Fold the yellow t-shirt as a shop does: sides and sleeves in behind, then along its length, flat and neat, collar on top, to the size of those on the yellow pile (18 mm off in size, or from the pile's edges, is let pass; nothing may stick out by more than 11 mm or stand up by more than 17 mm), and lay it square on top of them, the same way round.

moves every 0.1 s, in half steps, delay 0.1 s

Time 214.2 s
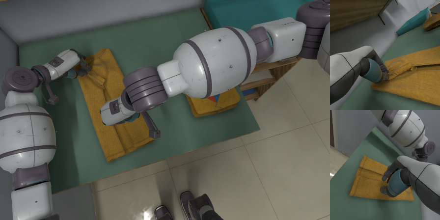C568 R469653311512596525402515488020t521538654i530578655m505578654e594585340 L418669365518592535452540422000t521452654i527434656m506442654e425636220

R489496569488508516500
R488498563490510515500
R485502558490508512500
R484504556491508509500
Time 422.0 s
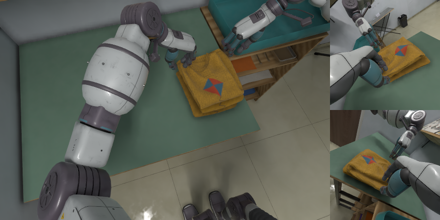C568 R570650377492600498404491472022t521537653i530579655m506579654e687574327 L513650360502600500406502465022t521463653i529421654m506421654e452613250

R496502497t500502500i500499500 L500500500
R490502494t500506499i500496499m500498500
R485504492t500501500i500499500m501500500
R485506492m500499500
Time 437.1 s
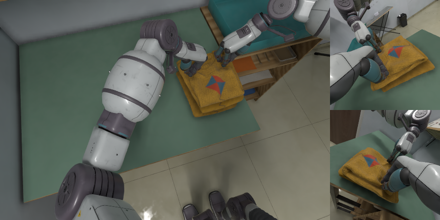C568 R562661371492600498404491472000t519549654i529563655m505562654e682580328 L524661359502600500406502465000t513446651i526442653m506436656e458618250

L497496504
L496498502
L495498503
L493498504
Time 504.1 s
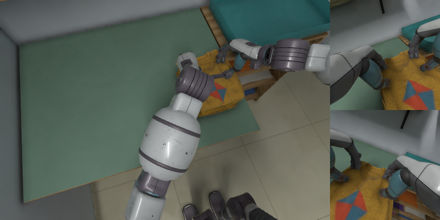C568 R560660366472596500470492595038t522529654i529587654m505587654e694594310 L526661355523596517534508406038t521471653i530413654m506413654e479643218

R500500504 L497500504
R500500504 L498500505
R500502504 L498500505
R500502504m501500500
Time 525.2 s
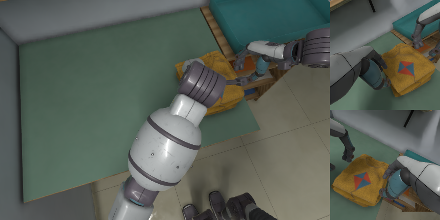C568 R572648347482597486463506593038t522529653i529587654m506588654e706581308 L529648332520598498523494403038t521471653i530413654m506413655e470639215

R497504461490502507500 L529504473497494486500
R499504464490502507500 L527506474498494483500
R498502471490502507500 L522504482498494483500
R497504477489502508500 L517506484497496486500
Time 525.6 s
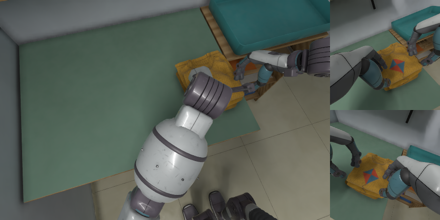C568 R571648339476595480464510593038t522529653i529587654m506588654e707581306 L535649327530595498526490404038t521471653i530413654m506413655e473641211

R496510484e505498497 L514512488498498492500
R496516488e500502500 L511518492
R497524490 L511524494
R498526492 L507526496
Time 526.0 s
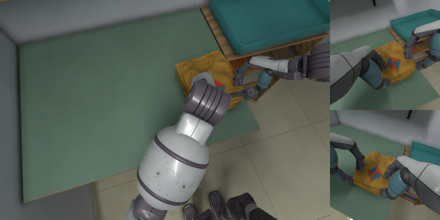C568 R570651334473593476464513592038t522529653i529587654m506588654e708581305 L539652324536593497527487405038t521471653i530413654m506413655e476643206

R499524494 L505524497
R498520496 L502518499
R499516498 L500516500
R500514500 L498514501
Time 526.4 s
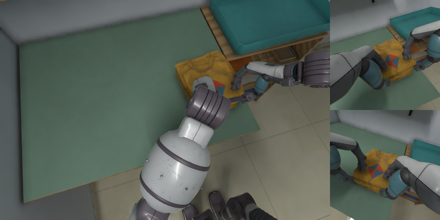C568 R570656333473593476464513592038t522529653i529587654m506588654e707584304 L540657324536593497527487404038t521471653i530413654m506413655e477643203

R501512502 L500512500
R500510500 L500510500
R500510500 L500510500
R500510500 L500508500
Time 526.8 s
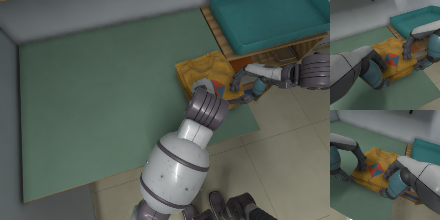C568 R570658333473593476464513592038t522529653i529587654m506588654e707585304 L540659324536593497527487404038t521471653i530413654m506413655e477643202

R500508500 L500508500
R500504500m500500501 L500506500
R500504500 L500506500
Rm500500501
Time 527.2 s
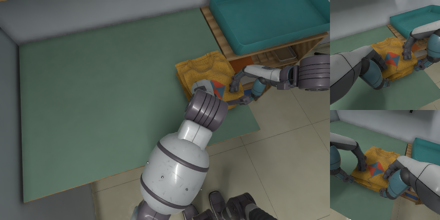C568 R570660334473593476464513592038t522529653i529587654m506587654e707585304 L540661324536593497527487404038t521471653i530413654m506413655e477643202

hold
R500502500 L500502500
hold
L500502500499498498500m499499500
Rm500501500
hold
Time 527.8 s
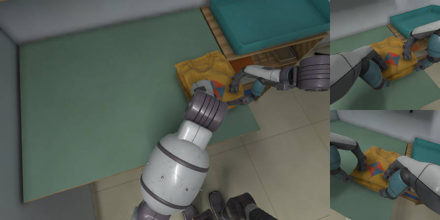C568 R570660334473593476464513592037t522529653i529587654m506587655e707585303 L540661324537593498527487405038t521471653i530413654m506413654e477644201

hold
Lm500498501
R500502500 L500504500
R500504500
L500504500
R500504500 L500506500
hold
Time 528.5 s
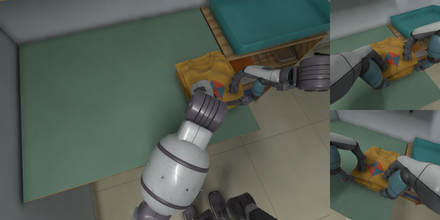C568 R570660334473593476464513592037t522529653i529587654m506587654e707586303 L540661324536593498527487405038t521471653i530413654m506413654e477644201

R500504500m499502501
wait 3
Rm500502501
Lm500497502
hold
R500504500
hold
R501504497 L501506497
L503506496m499496501
R501504497 L503506496
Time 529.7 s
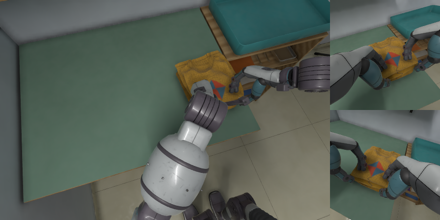C568 R570660333473593477464513592038t522529653i529587654m506588654e707586303 L540661323536593498527487405038t521471653i530413654m506413655e477644201

R502504495 L503506496
R502504495 L502506495
R502504495 L502506495
R502506495 L502506495m500499501
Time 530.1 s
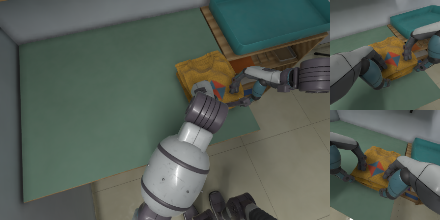C568 R570660333473593477464512592039t522529653i529587654m506589655e707586303 L540661323536593498527488405039t521471653i530413654m506410654e478644200

R503506494m500499501 Lm500500501
R502506492 L502506495m500501501
Rm500498500 L503506494m499502501
R502506495m500497500
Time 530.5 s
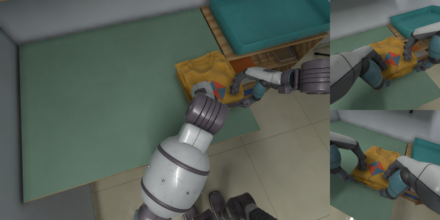C568 R570660332473593477464512592039t522529653i529587654m506590655e708585302 L540661322536593498527488405040t521471653i530413654m506410655e477644200

R502506495m500496500 L503508496m499503500
Lm500503500
Lm500504500
Rm499497500
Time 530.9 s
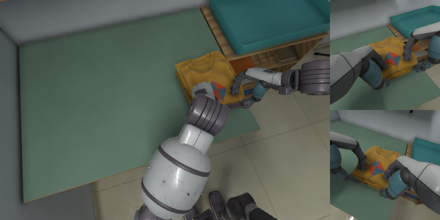C568 R570660331473593477464512592038t522529653i529587654m506588655e708585302 L540661322536593499527488405039t521471653i530413654m505411655e478644199

Lm500503500
hold
hold
hold
Rm500499500
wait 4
Rm500500499
R501504497 L501504497m499501500
R502502499 L502502499
R500500500 L502502499
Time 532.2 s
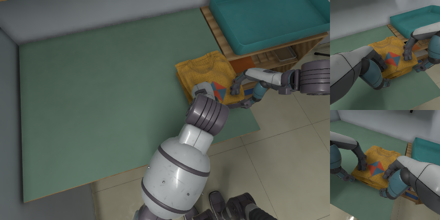C568 R570660331473593477464512592038t522529653i529587654m506587654e708586302 L540661322536593498527488405038t521471653i530413654m506413655e478644199

R500498500m500499501 L500500500
R500496500 L500498500
R499494503 L500494500
R499490503 L500490500
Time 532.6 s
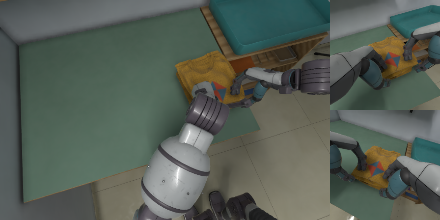C568 R571659331473593476464513592037t522529653i529587654m506587655e708585302 L540660322536593498527487405038t521471653i530413654m505414655e478644200

R499486503 L498486501m501500499
R499480503m500501500 L499482503
R499476503 L499476503m501499500
R500474504 L497474504
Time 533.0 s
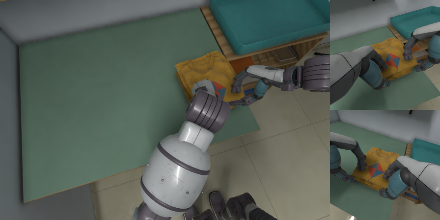C568 R570656332473593476464513592037t522529653i529587654m506587655e708583303 L540657322537593498527487405038t521472653i530413654m506414654e477644202

R500478504 L496476502
R501484506502500499500e500488509 L496482505500502504500
R500488509504498495500 L495488507502504508500
R500490516506498494500 L490490512501506511500
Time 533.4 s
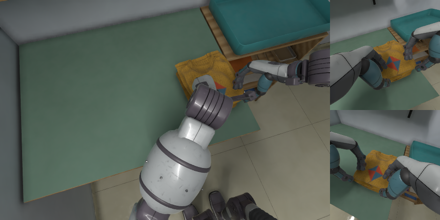C568 R570651333473593477464512592038t522529653i529587654m506587655e709582304 L539652323535593498527487405038t521472653i530413654m506413654e477643205

R501492522508498494500 L484490517500506513500
R501494531510498493500 L477494521501506515500
R501496536509498491500 L475494525503506514500e475484529
R502496542509498491500 L469494528502506512500
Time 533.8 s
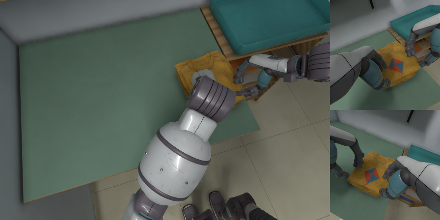C568 R571649338478596482463509593038t522529653i529587654m506587655e707581307 L536650327526597498524491403038t521472653i530413654m506413654e474641211

R502494546510498493500 L463494533502504512500
R502496551508498494500 L460496535502504512500
R504498554508498494500 L460496535502506512500
R504498554508498494500 L458498536502504512500
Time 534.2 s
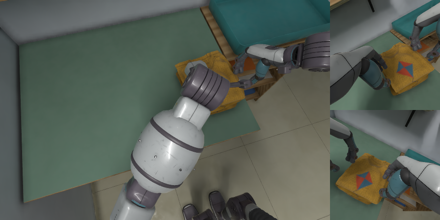C568 R572648350485598488462505592038t522529653i529587654m506587655e703581310 L526649334515599498520495402038t521472653i530413654m506413654e467637219

R504498554508498494500 L459498538501504511500
R504498554508498494500e486492516 L461498537501504511500
R503498553506500494500 L460498535501504511500
R503500548506500494500 L462500531503504510500
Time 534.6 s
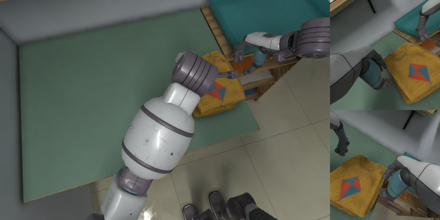C568 R573648362490599493461502592038t522529653i529587654m506587655e701580314 L517648343507600499517498402038t521472653i530413654m506413654e463633225

R503500544506498494500 L465502528502502508500
R503500539505498497500 L470500525501502506500
R503498535504500498500 L476498522501502506500
R501500520 L487500514
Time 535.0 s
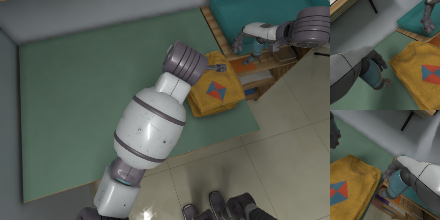C568 R574648372493600497460500592038t522529653i529587654m506587655e698580316 L510648349501600499515499401038t521472653i530413654m506413654e461631228

R501500506502500499500 L496500505
hold
hold
hold
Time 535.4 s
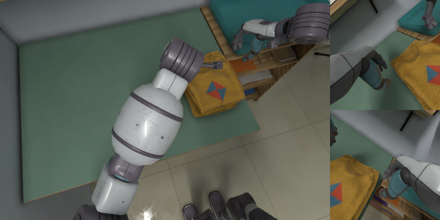C568 R574648373494600498460500592038t522529653i529587654m506587655e698580316 L509648350500600500515500401038t521472653i530413654m506413654e461630228

hold
R502502499499502503500t499496500i500503500m500503500 L499502498501498497500t500503500i500496500m500496500
R503504496498502505500t499493500i500507500m500507500 L500504496501496493500t500507500i500493500m500492500
R506504494497504506500t500493500 L500504496502494490500
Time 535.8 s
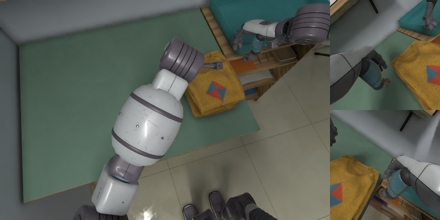C568 R574648373492600497461499592041t522527653i529589654m506589655e699580315 L509648350501600500516500401042t521473653i530411655m506411654e461631227

R506504494496504509500 L500504496503492489500
R505506493496504509500t500498500 L502508495503492489500
R505508493496506509500 L501510493502492487500
R505508493495506512500 L501508493503490485500
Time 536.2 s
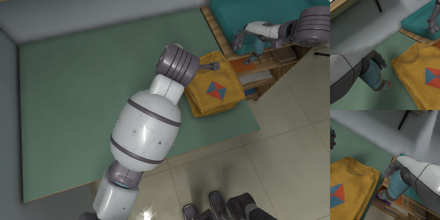C568 R575649372487599495463500593052t521522653i529594654m506594655e701580313 L509649349509600502521500402052t521478653i530406655m506405654e462633224

R508510494493506513500 L502510492505488484500e507510471
R508512494494508514500 L501512493505488484500
R506510494496508514500 L501512493505488484500
R507514492493506513500 L501514493505488484500
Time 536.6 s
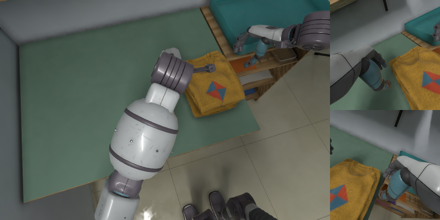C568 R576651370476597492469500595052t521521653i529594654m506594655e705580309 L510652347522597507530500405052t521478653i530406655m506405654e465636216

R506512494494506514500 L502514495504488482500
R504514495494508514500e514496488 L500516496504486482500
R504516495494508514500 L500516496504486482500
R504516498495506512500 L500518496503490485500
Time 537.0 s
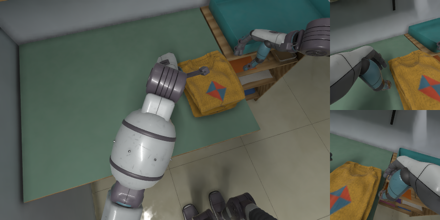C568 R577654369465593489474502596052t521521653i529594654m506594655e708580306 L510655346534593512539498408052t521478653i530406655m506405654e469639209

R504516498496504509500 L501516497503492489500
R500516500 L502518499
R500518500499502503500 L503518501
R499518498 L503520501500500500500
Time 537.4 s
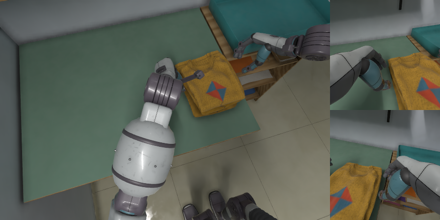C568 R577657368460591488476502597052t521521653i529594654m506594655e708581305 L511658346539591516543497410052t521478653i530406655m506405654e471640206

R499518498 L503518501
R497518499 L503516501
R499518498 L503516501
R499518498 L503518501
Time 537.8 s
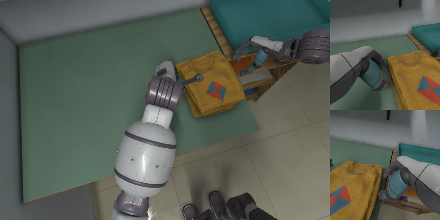C568 R577660368459591488476502597052t521521653i529594654m506594655e708583304 L511661346539591516543497410052t521478653i530406655m506405654e472641205

R500516500 L503516501
R500514500 L503514501
R499512498 L500512500
R497512499 L500512500
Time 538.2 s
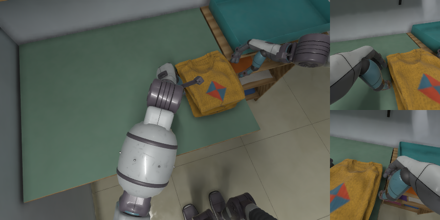C568 R577664368459591488476503597052t521521653i529594654m506594655e707585304 L512665346539591516543497410052t521478653i530406655m506405654e474642204

R498510501 L500510500
L502506499
R500502500
hold
